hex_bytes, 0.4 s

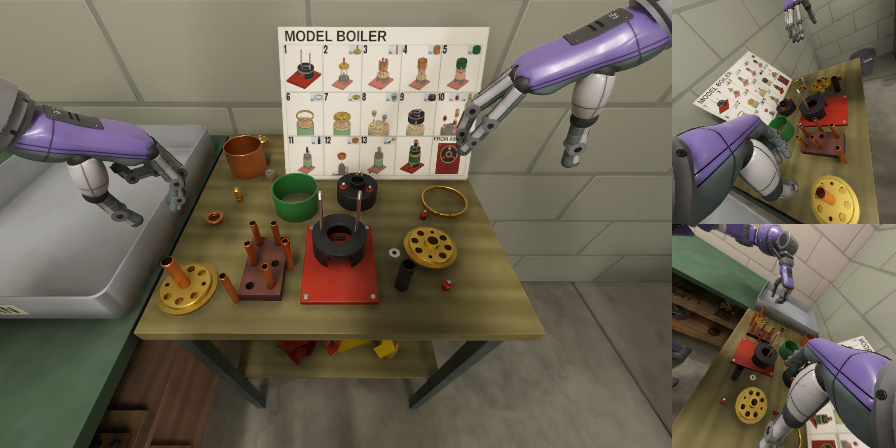R 216 186 285, 0 100 0, -97 0 26, 96, tips 15 -12 123, 21 106 124, 4 106 125, -13 107 122. L -234 249 252, 0 100 0, -76 0 -65, 31, tips 15 -23 124, 24 -69 125, 6 -70 125, -10 -40 66. Base. Head 0 48. Camera 409, 0 74 67, 100 0 0

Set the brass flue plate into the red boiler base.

80080080080080080000080080080080080080080080080080080080085C8949407FB8015C8B197FC83780A7FE7DF8058007E580D800800800800800800800800
